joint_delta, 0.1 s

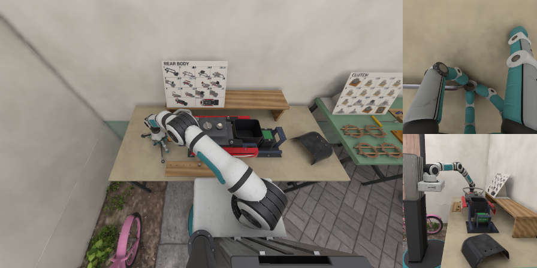R joints -47 75 57 1 48 84, 527 497 2, 0 1 -100, 79 -61 -1, 20, tips 0 -19 133, 103 -34 137, 11 16 133, -9 14 132, -104 -34 136. Torso joints 713. Base. Head 0 57. Camera 12 190 906, 54 0 -84, 0 -100 0

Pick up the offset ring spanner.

R499495504496502503485t500519484i494502504m490484486r509487488l505502504 B500500500
